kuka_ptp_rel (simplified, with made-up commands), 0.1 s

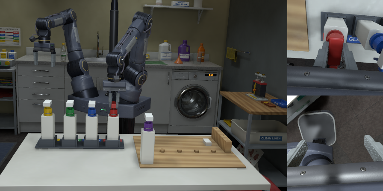R joints -2 -10 6 111 -19 82 11, 307 -259 356, 0 0 -100, 0 -100 0, 110. L joints -17 20 -22 106 -16 54 34, 430 261 216, 1 0 -100, 49 -87 0, 23. Torso joints 579. Base. Camera 1867 1034 635, -90 -38 -22, -40 91 5

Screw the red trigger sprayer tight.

L: PTP_REL {A1 -0.08, A2 0.03, A3 0.01, A4 0.00, A5 0.03, A6 -0.05, A7 0.04}
L: GRIP(41.7)
